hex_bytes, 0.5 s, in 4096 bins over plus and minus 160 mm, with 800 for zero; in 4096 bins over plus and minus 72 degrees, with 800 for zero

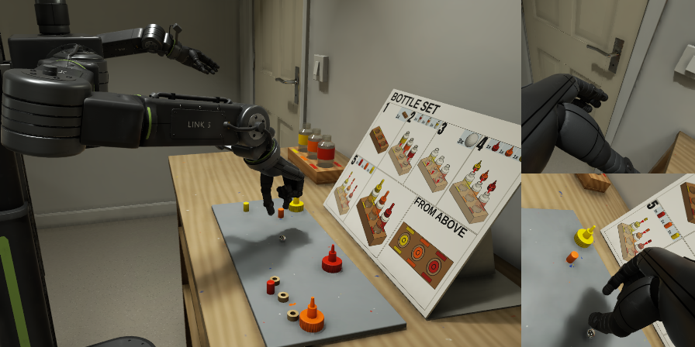R 34 334 772, 0 100 0, 75 0 66, 14, tips 12 20 105, 13 58 105, 6 36 62, -9 34 55, -18 33 50. L -169 152 1501, 74 61 -26, -33 0 -94, 81, tips 13 10 103, 18 -89 104, 3 -90 105, -11 -90 102, -24 -88 86. Base. Camera 406, 0 33 94, 100 0 0

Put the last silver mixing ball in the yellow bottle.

71F77E8697F680B801D438008008008008008008008008008008008008008008008007FD803800800800000800800800800800800800800800800800800800800800800800800
